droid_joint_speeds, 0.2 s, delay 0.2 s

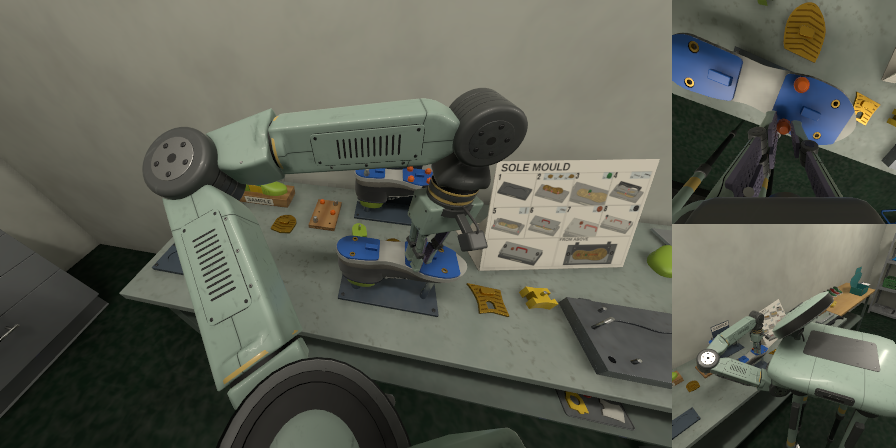R joints -25 111 63 126 57 98 73, 458 -231 1001, 0 1 -100, -1 -100 -1, 17. Torso joints 619. Base. Head -12 45. Camera 236 -17 1351, 69 -15 -71, -21 -98 0

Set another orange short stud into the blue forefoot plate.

[0.02, -0.05, 0.01, 0.02, 0.04, 0.02, 0.15, 1.00, 0.000, 0.000, 0.000, 0.00, 0.00, 0.00]
